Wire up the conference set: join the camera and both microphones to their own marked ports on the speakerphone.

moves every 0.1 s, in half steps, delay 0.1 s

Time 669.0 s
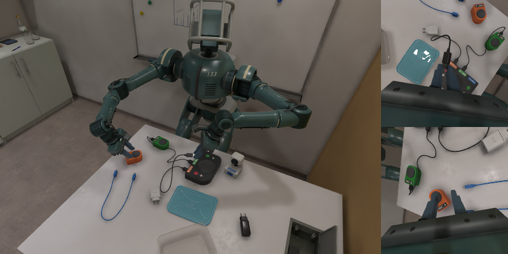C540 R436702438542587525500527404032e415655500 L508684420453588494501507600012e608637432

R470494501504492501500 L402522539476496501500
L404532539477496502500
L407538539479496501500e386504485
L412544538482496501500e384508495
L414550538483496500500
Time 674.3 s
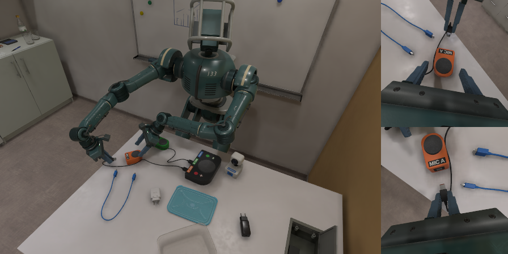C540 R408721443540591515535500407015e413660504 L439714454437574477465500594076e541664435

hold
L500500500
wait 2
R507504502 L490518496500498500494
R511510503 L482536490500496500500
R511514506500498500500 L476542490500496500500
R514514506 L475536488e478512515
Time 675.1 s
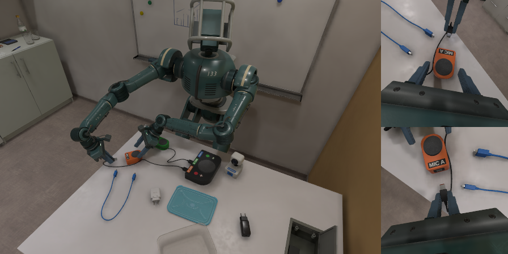C540 R409721443539591515535500407015e413661505 L438716454438575476464500593070e539666437

R514512506 L476532490
R514512506 L478526491
R513510504499498499500 L487516496
R513512504
R508508503 L500500500
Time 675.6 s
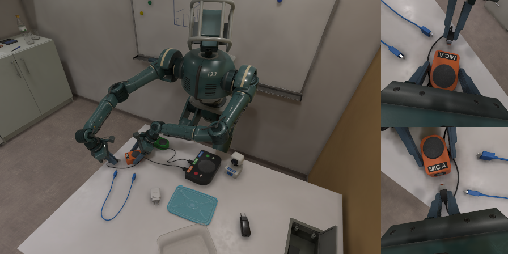C540 R413725444539591516536500407015e411663507 L432725451438575475463500593070e535669440

hold
hold
L500500500500500500460
L500500500500500500460
L500500500500500500460
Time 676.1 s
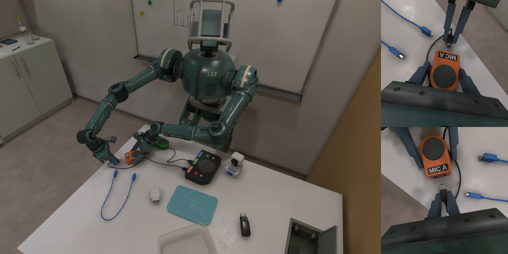C540 R414726445540590516537500407015e411664508 L432725451438574475463500593065e535669440

L500500500500500500460
L500500500500500500490
L500500500500500500490
L500500500500500500490
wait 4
R508502503
R517502506
R518502507
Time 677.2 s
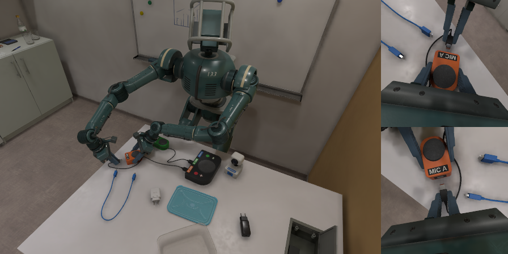C540 R415726445540591516537500407015e411664509 L432725451438574475463500593056e535669440

R515500507
R514500506
R514500506
R513500504
R511500503
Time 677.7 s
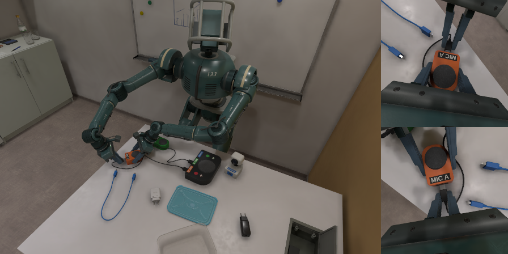C540 R419726447540591515537500407015e409665512 L432725451438574475463500593056e535669440

hold
hold
hold
R517502506 L494502497499500501500
R525502509501498496500 L490504496
R531504512504498493500 L486508494
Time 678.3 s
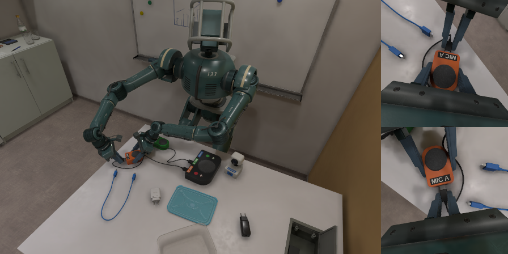C540 R419726447538591514536500407015e408665513 L432725451438574475463500593056e535669440

R535504511506496489500 L479510490499500504500
R539504512 L476512487
R542504512505494485500 L472514485
R542506512 L472514485
L475514485499498504500
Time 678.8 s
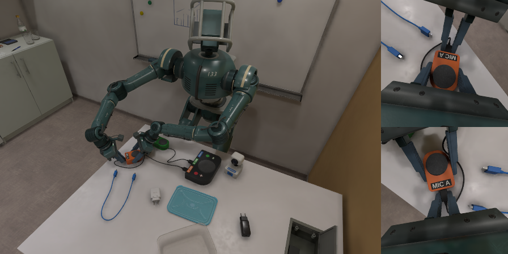C540 R421726448540591515535500407015e408665514 L432725451437574476463500593056e535669441

R531504506
hold
R530504505
R525504503503496492500 L480512488
R521504502503496494500 L486510488499498501500
R516502502501498496500 L490508490500498500500
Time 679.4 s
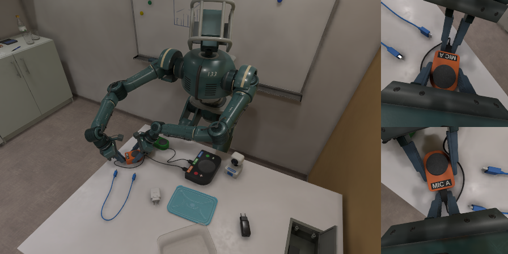C540 R421726448540590515537500407015e408665514 L431725451437574475463500593056e535670440

R510502499501498499500 L494504494
R503502497500498500500 L500502494500498497500
R497502494499500501500 L504500499
R496502496499500501500 L504500499
R494502497
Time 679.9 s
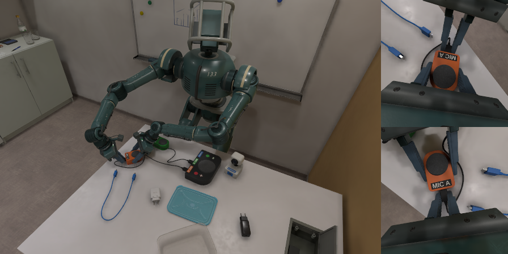C540 R422726448540590516538500407015e408665513 L432725451437574475463500593056e535670440

L504500501500500497500
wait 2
R496502499 L503500500
R496502499500500503512 L500500500500500500514
R497502500
hold
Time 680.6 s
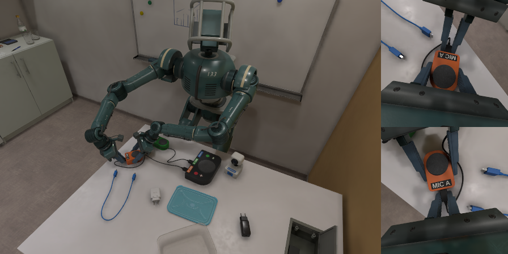C540 R422726448540590516538500407015e408665513 L432725451438574475463500593057e535670440

R500500500
R497496497 L503498500
R485482493 L511482503
R471462490500502500495 L523462506501498499466
R459440495499512499500 L531442503500488497500e510468482
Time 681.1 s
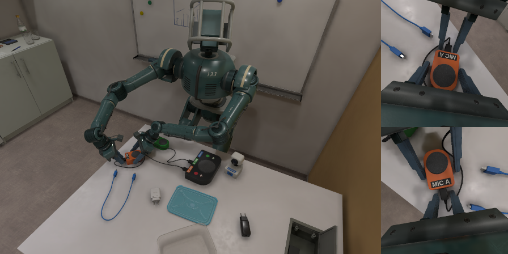C540 R420725447539591516538500407027e408664512 L433724451438574475463500593070e536669440

R456426506500526497500 L534434495503476494500e505462485
R470426535500550497500 L526450472506454492500
R489432558501570496500 L512472452509434489500
R497438575500580494500 L504490443512426486500
R498436576499582493500 L504498443513424488500
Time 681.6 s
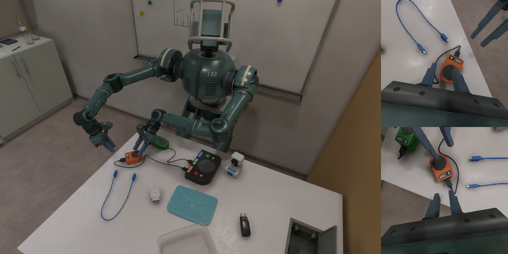C540 R412708453543590502505500400022e400658526 L439711446452579461436499577036e534663439

R500434578499584493500 L505512445513426490500
R498436576499582493500 L504524452513430493500
R496438576496582493500 L504530460511442495500
R494440572496578493500 L502528473509458497500
R496450559497564494500 L502516484504478499500
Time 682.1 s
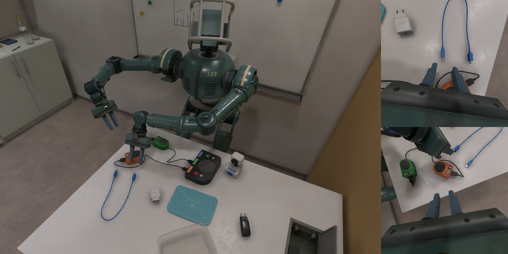C540 R411691473536588469436499424022e396649565 L441715433489587453403500524036e521663449

R496464542499548496500
R497482523500526497500
hold
R500500500
R500500500500500500500 L500502500
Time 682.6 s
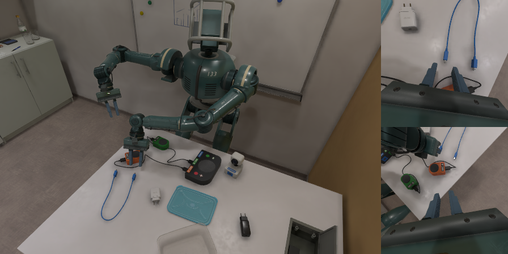C540 R410683482524586456412500452022e400642581 L441717431494588453401500514036e519663452

hold
hold
hold
L497516489501494501488
L495532477501488501500
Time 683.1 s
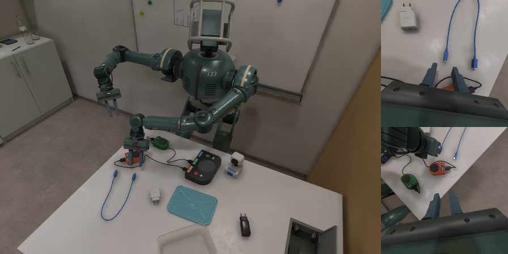C540 R410683482524586456412500452022e400642581 L441717431494588453401500514035e519664452

L495544480
L497544491
L499534499
L499522499
hold
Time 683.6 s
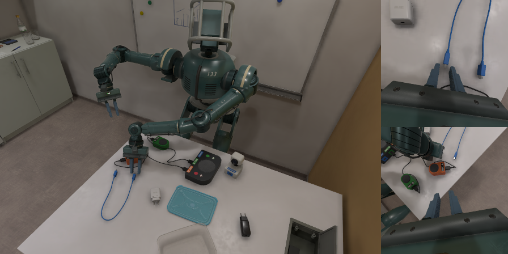C540 R410683482524586456412500452022e400642581 L440727428496589454400500509024e516667456

L500502500
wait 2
L500500500500498500476
hold
L500498500500500500500
hold
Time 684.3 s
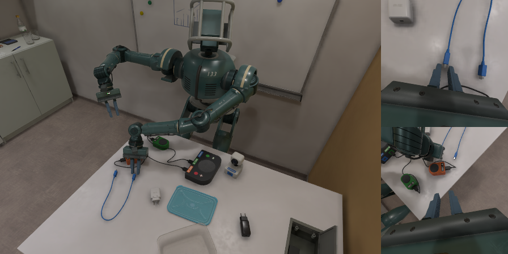C540 R410683482524586456412500452022e400642581 L440728428496588453400500508017e516667457

hold
L500500500
hold
hold
L500478500
R503502497500498500510 L501454501500502500500
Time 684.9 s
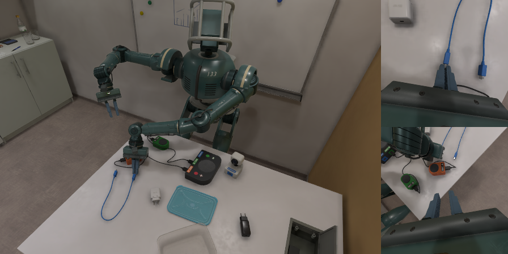C540 R410683482524586456412500452022e400642581 L440728428496588453400500509003e516667457

R514506492497492506500 L507442504503516509500
R527510485496486510500 L518446507502530517500
R546516473493476515500 L529454510507544524500
R562524460488464522500 L535468519512556530500
R576530452485456525500 L542478523518564533500
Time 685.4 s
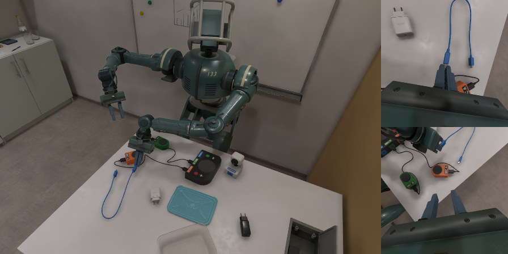C540 R417685478523587455420491441032e399644578 L444714430473587460406486532003e529665443

R583530451483456525500 L546482528522570534500
R583530451480458522500e488522439 L547484532528572532500
R583530451477456519500 L550488535532570528500
R583528448476456518500 L552488534535570525500
R586532448476458518500 L556490532538570522500
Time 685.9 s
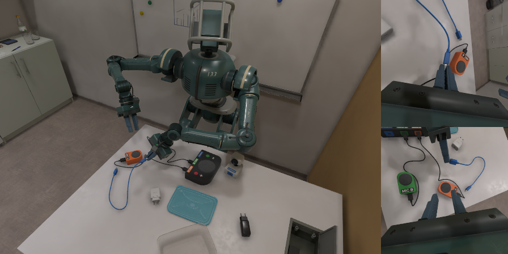C540 R439693465525583450454464419032e395650563 L456709438438578507448453571003e562670430

R584530449473458515500 L559492532539570518500
R584528449471456511500 L563494531541570514500
R574524456474460508500 L557494528538564508500
R557518467480472505500 L545496521530548505500
R534512481487482504500 L528498515518532502500
